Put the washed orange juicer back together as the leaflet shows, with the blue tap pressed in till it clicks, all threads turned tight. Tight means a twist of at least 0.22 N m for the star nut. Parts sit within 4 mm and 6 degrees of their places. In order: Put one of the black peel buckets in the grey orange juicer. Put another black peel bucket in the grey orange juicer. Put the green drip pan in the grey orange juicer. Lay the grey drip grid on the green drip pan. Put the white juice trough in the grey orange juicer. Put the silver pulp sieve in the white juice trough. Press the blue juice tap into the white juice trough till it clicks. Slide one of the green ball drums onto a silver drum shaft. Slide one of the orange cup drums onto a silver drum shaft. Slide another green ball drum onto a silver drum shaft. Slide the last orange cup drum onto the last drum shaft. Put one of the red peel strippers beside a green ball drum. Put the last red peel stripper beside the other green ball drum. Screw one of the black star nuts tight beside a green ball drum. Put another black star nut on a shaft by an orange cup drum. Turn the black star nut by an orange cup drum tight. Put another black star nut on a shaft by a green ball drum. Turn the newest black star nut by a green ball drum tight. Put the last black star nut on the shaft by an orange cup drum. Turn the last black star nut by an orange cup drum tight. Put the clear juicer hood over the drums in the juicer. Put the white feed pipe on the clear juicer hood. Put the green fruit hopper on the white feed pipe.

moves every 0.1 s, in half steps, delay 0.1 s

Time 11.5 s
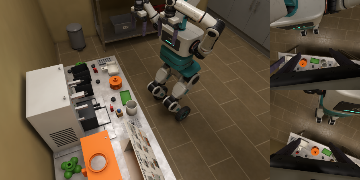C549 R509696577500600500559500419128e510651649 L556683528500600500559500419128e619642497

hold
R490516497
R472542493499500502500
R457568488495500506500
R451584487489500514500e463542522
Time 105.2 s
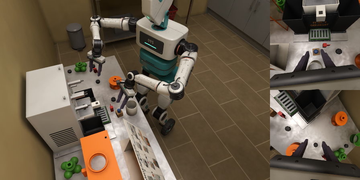C549 R421752523482598497410485541064e428686600 L475769453463591480453500588052e560695423

R425518605520474489500e523484560 L496506501499502501500
R421518603520474489500
R420518602520474489500
R418520600520474489500
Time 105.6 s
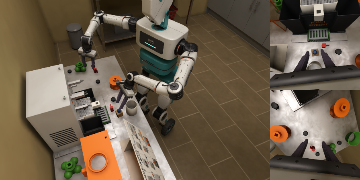C549 R404756546490599509403489521064e433684611 L474770453462591480454500589052e559695423

R417520599520474489500
R418520594520474489500
R422522586519476491500
R428522572516478494500
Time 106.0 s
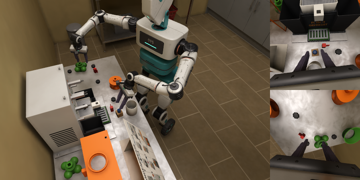C549 R386761566496598521400496502064e433685612 L474770453462591480454500589052e559695423

R440520556514482495500 L500500500
R456518541510488496500
R472516523507492499500
R483512511506494500500
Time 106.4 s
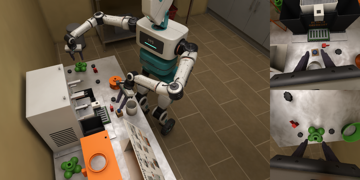C549 R376765576498596528400500492064e431686608 L474770453462591480454500589052e559695423

hold
hold
hold
hold
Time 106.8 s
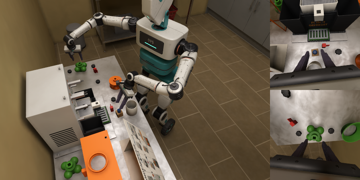C549 R375766576497595530400500490064e431687607 L474770453462591480454500589052e559695423

R500500500 L496522496
L493546493
L493554493
L495550494
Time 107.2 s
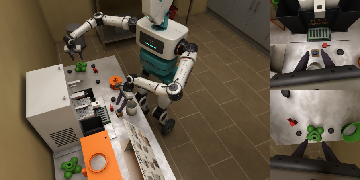C549 R375766576497595530400500490064e431687607 L473778452463591480454500589052e559699424

L493542495
L494532497
L497518500
L500506500
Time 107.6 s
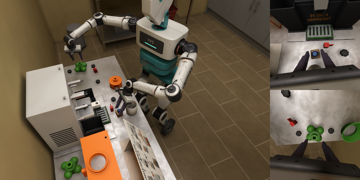C549 R375766576497595530400500490064e431687607 L472785451463591480454500589052e558703426

hold
L500498500500500500460
L500500500500500500460
L500500500500500500460
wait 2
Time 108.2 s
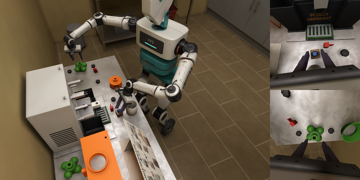C549 R375766576497595530400500491064e431687607 L472785451463591480454500589048e558703426

L499500499500500500463
hold
L500500500
hold
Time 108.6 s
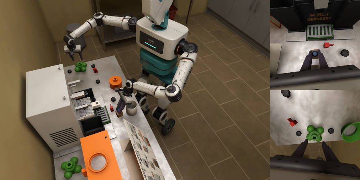C549 R375766576497595530400500491064e431687607 L472785451463591480454500589024e558703426

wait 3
L500474500
L500448500
L500436500e500460489
L499434501500502500500
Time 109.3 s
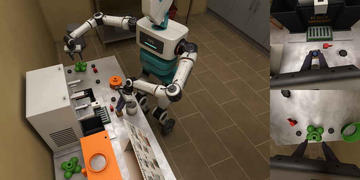C549 R375766576497595530400500491064e431687607 L472778451462591480454500589024e559698424

L492424500500504500500
L482410498501508499500
L465400497501510499500
L449396495500510500500
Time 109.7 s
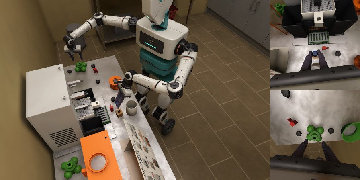C549 R375766576497595530400500491064e431687607 L469760451462591482458500591024e557688423

L431402493500508500500
L420414487500506500500
L414436484
L416458480
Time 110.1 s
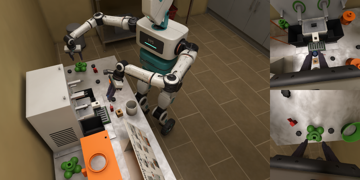C549 R375766576497595530400500490064e431687607 L454740449462591485463500593024e546679429

L427482480
L440498482
L460506486
L476508489
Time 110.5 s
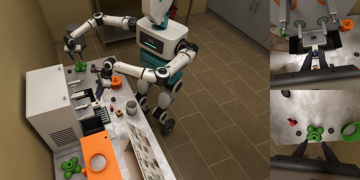C549 R375766576497595530400500490064e431687607 L439736445462591485463500593024e537679436

L489506494
hold
hold
hold
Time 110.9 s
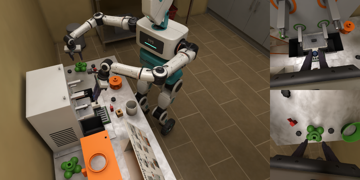C549 R375766576497595530400500491064e431687607 L437737444461591485463500593024e536679437

hold
L500514500
L500526500
L500530500
L500524500
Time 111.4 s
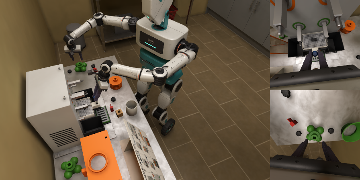C549 R375766576497595530400500491064e431687607 L437740444461591485463500593024e536681437

L501514501
hold
L500500500
hold
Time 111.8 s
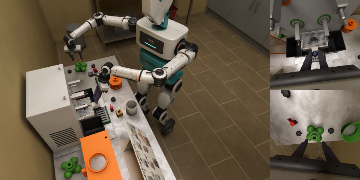C549 R375766576497595530400500491064e431687607 L437743444461591485463500593024e536683437

L500502500
L500514500
L500530500
L500534500
L500530500
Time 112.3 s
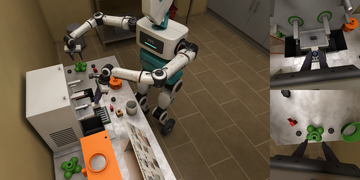C549 R375766576497595530400500491064e431687607 L437748444461591485463500593024e536685437

L500526500
L500522500
L500530500
L500534500
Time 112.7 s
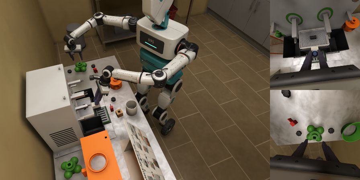C549 R375765577497596529400500490064e431686607 L437750444460590484463500593024e536686437

hold
L501534499
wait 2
R501524501 L500518500500500497500
R504546504 L500504500500500500516
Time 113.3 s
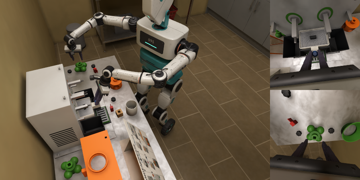C549 R375766577497596529400500491064e431687607 L437750444460590484463500593024e536686437

R504556507 L500500500
R502552509
R501544507
R500534503
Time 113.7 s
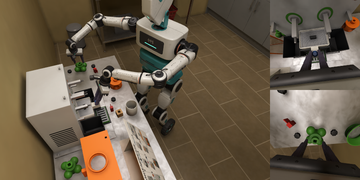C549 R376778578497595530400500491064e431690606 L437750444460590484463500593038e537686437

R500520500
hold
hold
R500500500499500501460
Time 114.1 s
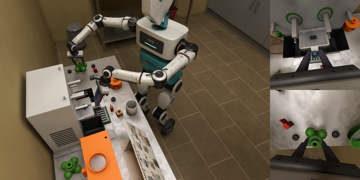C549 R376781578497595530400500490064e430691605 L437750444460590484463500593040e537686437

R500500500499500501460
R500500500500500500460
R500500500
hold
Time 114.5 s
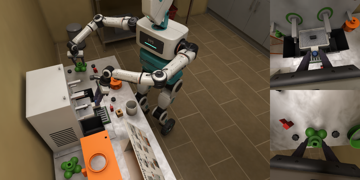C549 R376781578497596529400500490064e431691606 L437750444460590484463500593040e537686437

hold
hold
R500500500500500500460
R500500500500500500463
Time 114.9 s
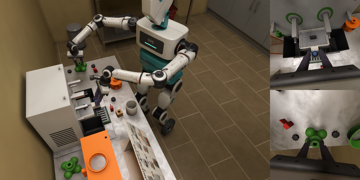C549 R376781578497596529400500490038e431691606 L437750444460590484463500593040e537686437

hold
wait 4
R507478490 L508474503
R518458475 L520448504500498500500
R536446448e497480500 L541442495503490500500
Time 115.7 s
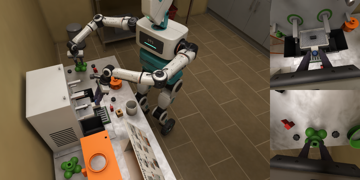C549 R378777576497596529400500490037e431689607 L438744445460590484462500593040e538683435

R552446424497502503500e497486497 L566456480507480502500e550470459
R560448409483512511500e508482520 L589470461510470502500
R562450405464524520500 L607478445513464502500
R562452405455532525500 L612484435513462502500
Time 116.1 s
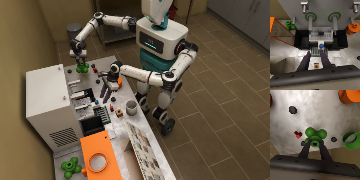C549 R390766558490598517401490500037e432685611 L457737437462590481444493583040e554679425

R562452405455532525500 L613490428513462502500
R560452403455532525500 L612498427513462502500
R560452403455532525500 L610504425513460502500
R560452403455532525500 L610510425513460502500
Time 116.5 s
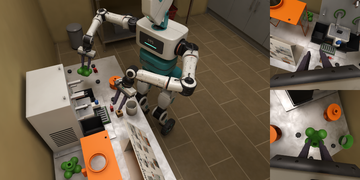C549 R403756537470595488408475530037e437683618 L481735421465591479423485562040e577680417

R559452405454532527500 L609514424514460501500e605506490
R559454405454532527500 L608518425513462502500e602502498
R557456406455530525500 L606520426511462500500
R556456405455530525500e456532396 L600522432511464500500
